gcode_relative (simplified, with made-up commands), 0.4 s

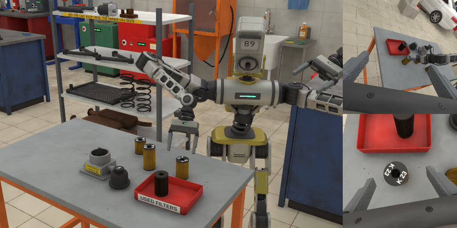R 404 -293 120, 54 -11 -83, -20 -98 0, 95. L 407 172 428, 43 -80 -41, -75 -57 34, 110. Base. Camera 1784 -239 815, -93 -6 -36, -7 100 1

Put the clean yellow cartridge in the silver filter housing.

T1 G91 G1 X-1.9 Y8.1 Z-5.4 A0.1 B0.0 C1.0 S100.5
